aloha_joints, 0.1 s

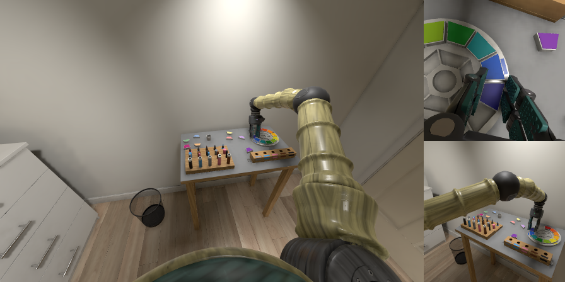R joints 110 47 24 52 -42 -85 2, 762 -699 42, -36 12 -93, 30 96 1, 34. Torso joints 606. Camera 128 -39 666, 71 -34 -62, -43 -90 0
[1.926, 0.820, 0.424, 0.915, -0.738, -1.491, 0.038, 0.30, 0.606]

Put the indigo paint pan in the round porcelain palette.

[1.927, 0.819, 0.423, 0.917, -0.739, -1.491, 0.041, 0.39, 0.606]
